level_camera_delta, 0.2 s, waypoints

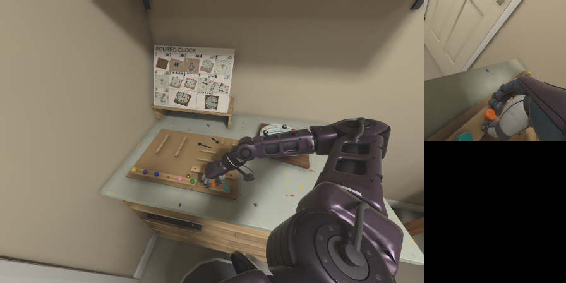R 2 495 281, -7 100 -1, -99 -7 -14, 25, tips 13 21 105, 20 58 105, 6 58 105, -9 34 55, -18 33 50. Base. Head -34 44. Camera 530, 0 69 72, 100 0 0

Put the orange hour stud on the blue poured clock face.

R500501500500500500491t500505500i500495500m500495500r500500500l500500500 B500500500
